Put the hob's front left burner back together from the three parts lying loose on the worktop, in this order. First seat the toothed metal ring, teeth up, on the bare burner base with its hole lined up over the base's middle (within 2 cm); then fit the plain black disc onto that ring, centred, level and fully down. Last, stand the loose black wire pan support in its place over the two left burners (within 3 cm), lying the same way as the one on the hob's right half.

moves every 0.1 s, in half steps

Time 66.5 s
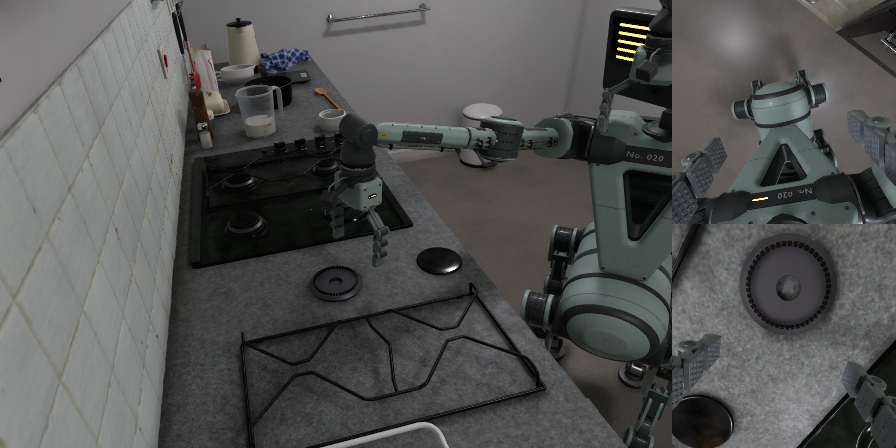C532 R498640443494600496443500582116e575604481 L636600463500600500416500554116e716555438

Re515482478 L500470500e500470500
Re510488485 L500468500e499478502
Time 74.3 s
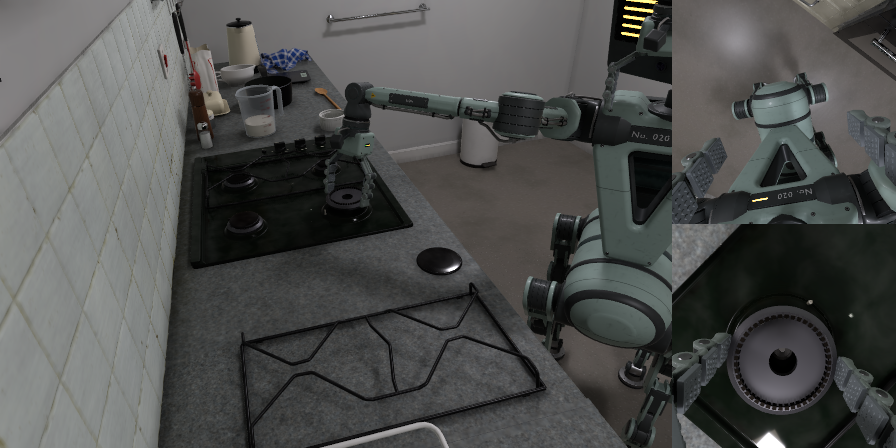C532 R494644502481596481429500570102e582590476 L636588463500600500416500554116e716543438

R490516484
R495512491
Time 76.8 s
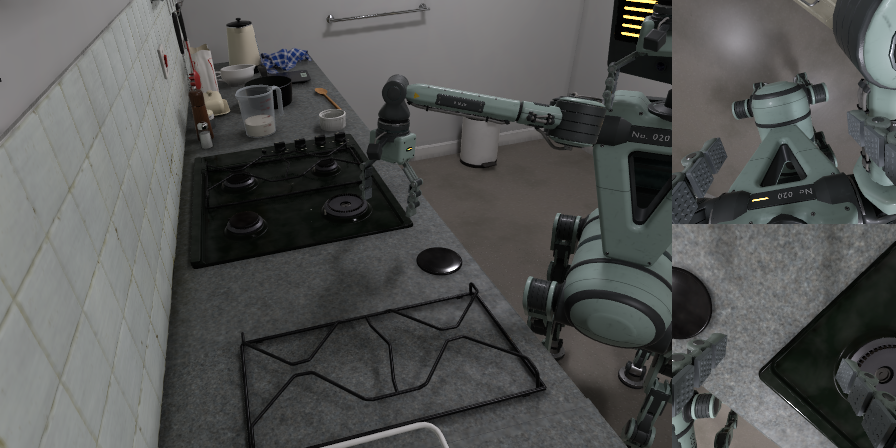C532 R517634473491599492429499570108e606590461 L636588463500600500416500554116e716543438

R569502415510500489500e546530473
R568508417507500490500e545534475
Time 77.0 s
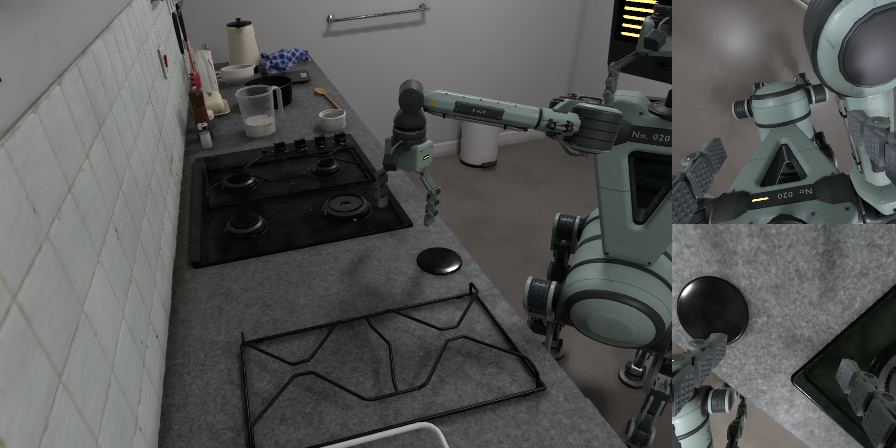C532 R526634461496600497429499570108e611593458 L636588463500600500416500554116e716543438

R565520420506500492500e543534479
R552526436503500493500e524572478
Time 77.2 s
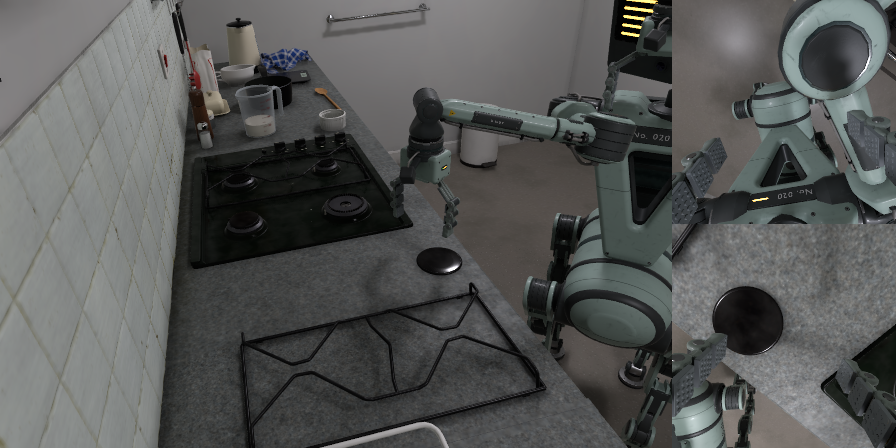C532 R534636452498600500429499570108e617597456 L636588463500600500416500554116e716543438

R538530452e505606480
R524526469e496586489
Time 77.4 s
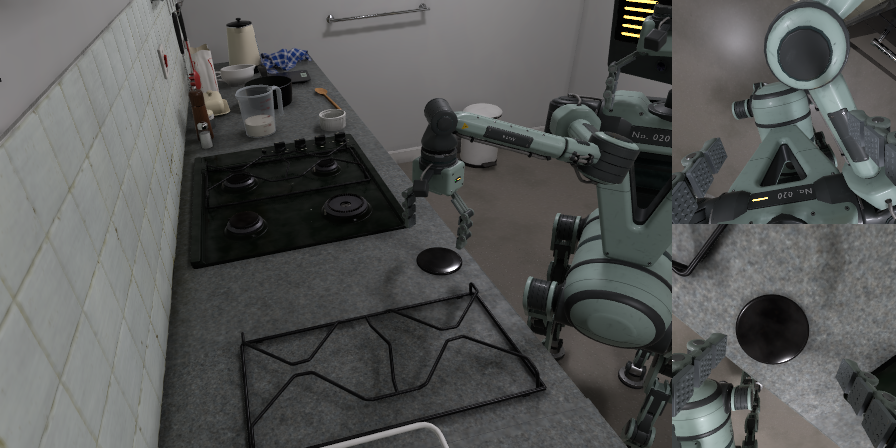C532 R538639447500600501429499571108e617608453 L636587463500600500416500554116e716543438

R510512487
hold
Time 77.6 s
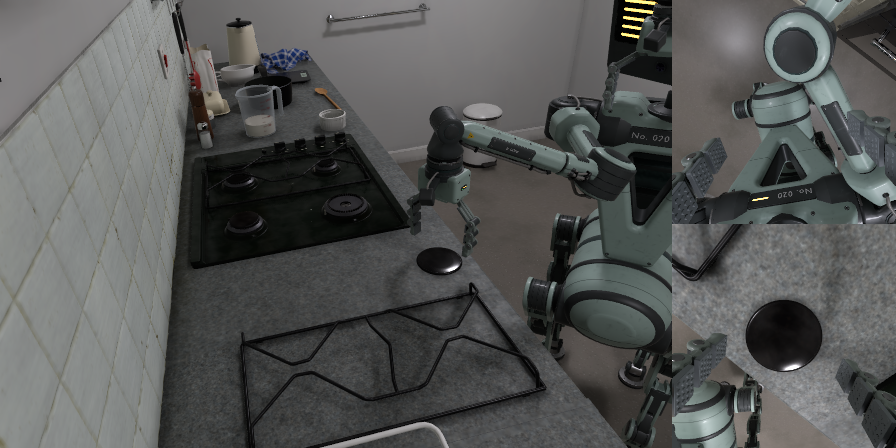C532 R540640445500600501429500570108e617613453 L636588463500600500416500554116e716543438

hold
hold
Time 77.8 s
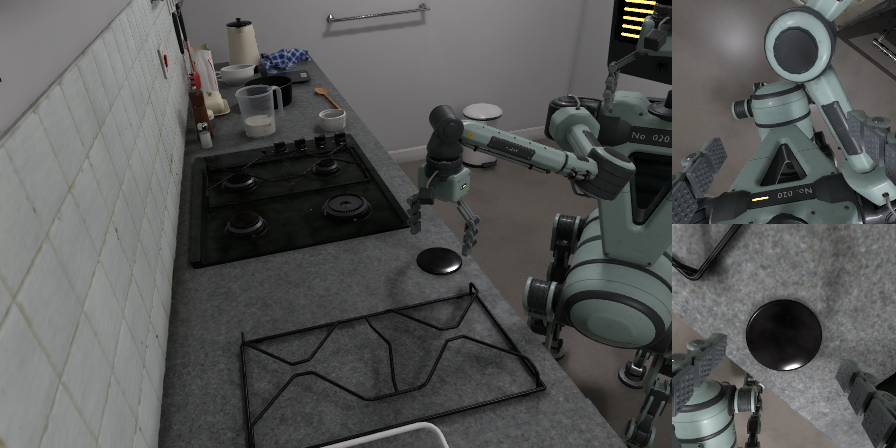C532 R540640445500600500429500570108e617613453 L636587463500600500416500554116e716543438

hold
hold
hold
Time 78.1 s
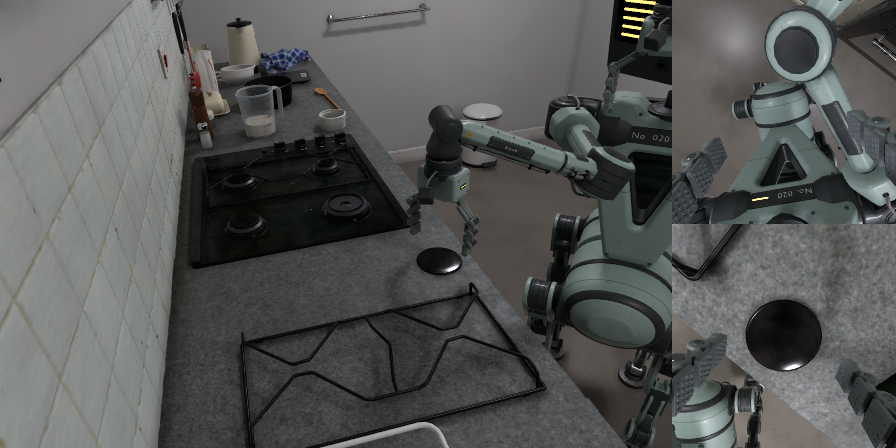C532 R540640445501600500429500570108e617613453 L636588463500600500416500554116e716543438

R500498500
hold
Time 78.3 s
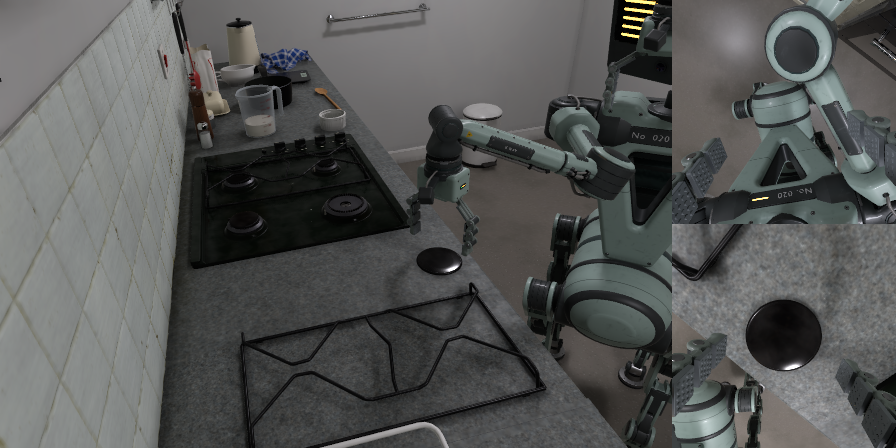C532 R540640445501600500429500570108e617613453 L636588463500600500416500554116e716543438

hold
hold
R498518499
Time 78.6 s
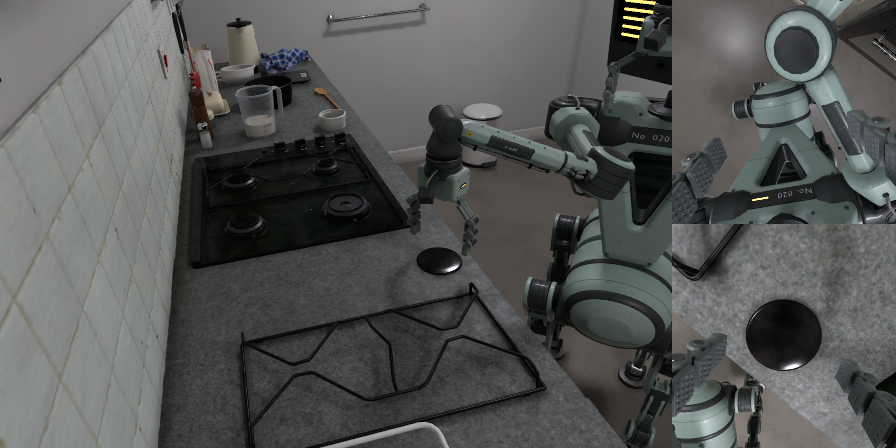C532 R540640445500600500429500570108e617613453 L636588463500600500416500554116e716543438

R499532497e501530498
R499534497e501538498
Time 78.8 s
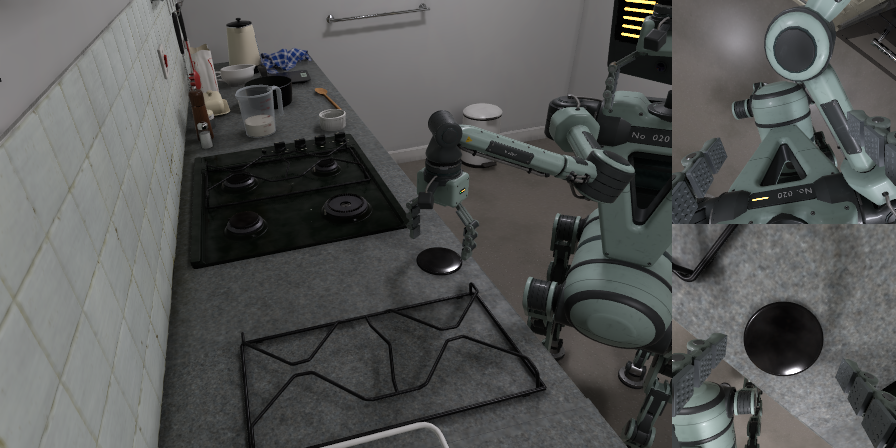C532 R539643445500600500429500570108e617616453 L636587463500600500416500554116e716543438

R500530500e500534500
R500528500e504524500
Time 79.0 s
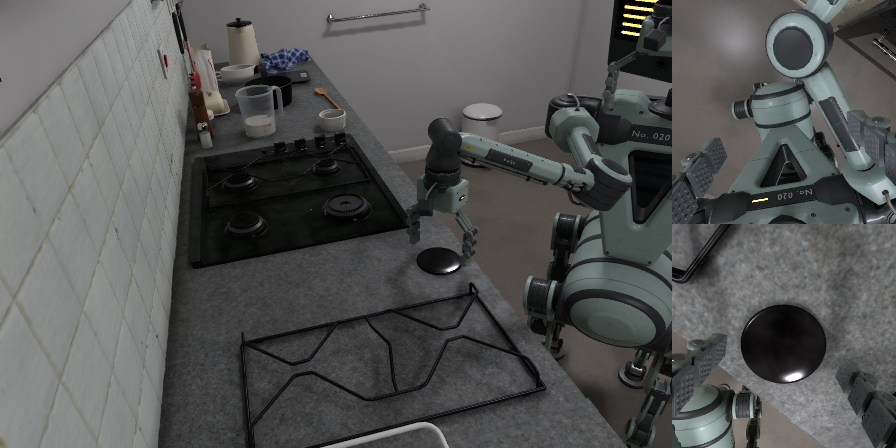C532 R539646445500600500429500570108e617619453 L636588463500600500416500554116e716542438

R500526500e502526501
R500514500e500512500
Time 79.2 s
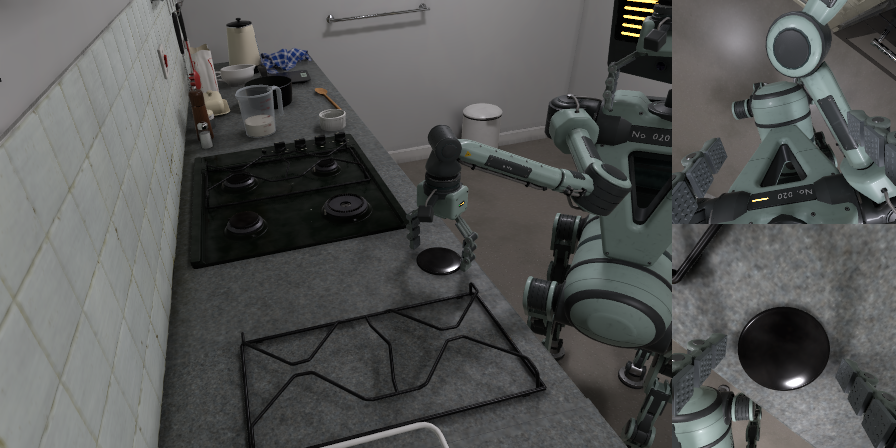C532 R539649445500600500429500570108e617622453 L636587463500600500416500554116e716542438

R500506500502500501500e504506500
hold
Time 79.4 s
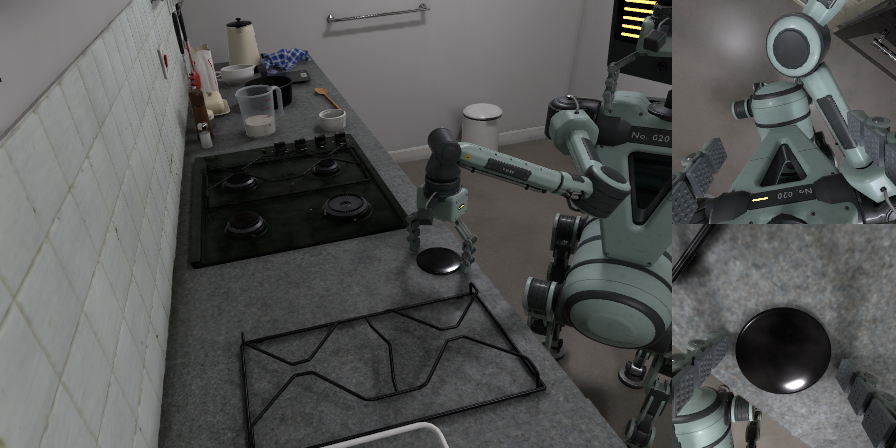C532 R539650445500600500429500570108e617623453 L636588463500600500416500554116e716543438

R500498500500500500465
hold
